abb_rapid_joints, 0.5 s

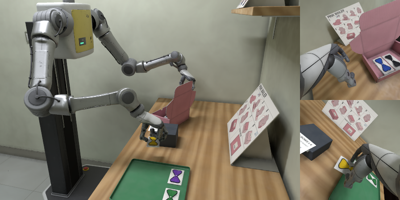R joints 8 41 -24 105 25 -59 27, 587 -362 905, 0 0 -100, 99 12 0, 29, tips 14 19 123, 17 80 124, 7 48 71, -11 46 63. L joints 27 14 3 84 42 -81 -15, 678 240 938, -15 -27 -95, -89 46 1, 25, tips 15 -22 122, 17 -79 123, 7 -47 80, -11 -43 72. Torso joints 901. Base. Camera 764 -1250 1430, -20 92 -35, 98 21 -1
T_ROB_R: MoveAbsJ [7.6,41.3,-23.5,104.8,24.5,-58.8,26.9], vmax, fine, tool0;
T_ROB_R: g_MoveTo 28.8;
T_ROB_R: Set_thumb [14.4,19.1,123.2];
T_ROB_R: Set_index [16.7,80.0,123.9];
T_ROB_R: Set_middle [7.0,48.1,71.0];
T_ROB_R: Set_ring [-10.7,45.8,63.2];
T_ROB_L: MoveAbsJ [26.8,13.9,3.0,83.7,42.0,-80.9,-15.0], vmax, fine, tool0;
T_ROB_L: g_MoveTo 25.0;
T_ROB_L: Set_thumb [15.0,-21.9,122.2];
T_ROB_L: Set_index [16.8,-79.1,123.4];
T_ROB_L: Set_middle [6.7,-47.1,80.3];
T_ROB_L: Set_ring [-11.0,-43.4,71.9];
Set_torso [901.2];
Set_base [0.0,0.0,0.0];

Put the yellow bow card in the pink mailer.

T_ROB_R: MoveAbsJ [10.8,40.4,-31.0,117.7,26.7,-66.7,23.8], vmax, fine, tool0;
T_ROB_R: g_MoveTo 13.5;
T_ROB_R: Set_thumb [15.4,32.0,120.2];
T_ROB_R: Set_index [18.7,68.0,119.9];
T_ROB_R: Set_middle [7.0,48.1,69.0];
T_ROB_R: Set_ring [-10.7,45.8,61.2];
T_ROB_L: g_MoveTo 25.2;
T_ROB_L: Set_thumb [14.8,-21.8,122.2];
T_ROB_L: Set_index [16.7,-78.5,123.5];
T_ROB_L: Set_middle [6.7,-47.1,81.0];
T_ROB_L: Set_ring [-11.2,-43.4,71.8];
Set_base [-0.2,0.0,0.0];
